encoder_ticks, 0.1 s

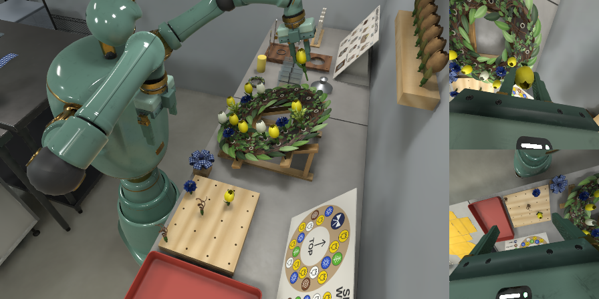R joints 132 42 -80 117 -99 135 -147, 307 -164 432, 0 0 -100, 0 100 0, 110. L joints 130 42 -105 75 136 -106 -24, 586 300 414, 34 -1 -94, 94 1 34, 33. Torso joints 365. Base. Camera 661 -641 971, -24 62 -75, 94 34 -1
3549,2531,1143,3379,919,3586,374,110,3528,2522,856,2898,3591,840,1772,33,365,0,0,2048

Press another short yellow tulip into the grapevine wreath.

3549,2531,1142,3379,919,3586,373,110,3516,2522,858,2898,3579,852,1767,27,365,0,0,2048
